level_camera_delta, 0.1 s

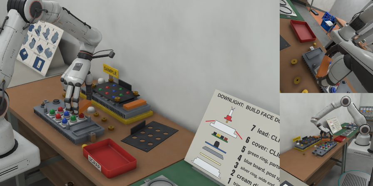R -243 799 1644, 0 100 0, -41 0 -91, 104, tips 21 4 177, 33 129 178, 9 129 178, -14 61 79, -31 59 72. Base. Camera 909, 1 41 91, 100 -1 0

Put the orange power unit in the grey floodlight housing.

R511500466500519500485t501523500i499487501m500489499r500500500l501500501 B500500500
